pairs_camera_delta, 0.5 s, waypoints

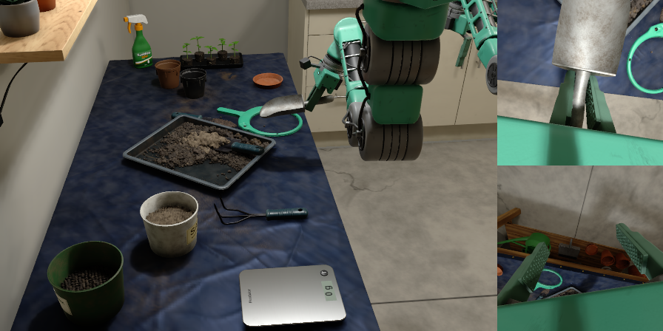R 610 -343 1709, -8 83 55, 54 50 -67, 104. L 171 -165 1608, -43 78 46, 2 -50 86, 17. Base. Camera 913, -2 -84 -54

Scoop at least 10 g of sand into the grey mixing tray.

R: position x=+0 y=+0 z=+0 rotation rx=+0.0 ry=+0.0 rz=+0.0 | L: position x=-101 y=+38 z=-69 rotation rx=-3.8 ry=-20.3 rz=-15.5 grip=-17 | base forward=+0 left=+0 turn_left=+0.0
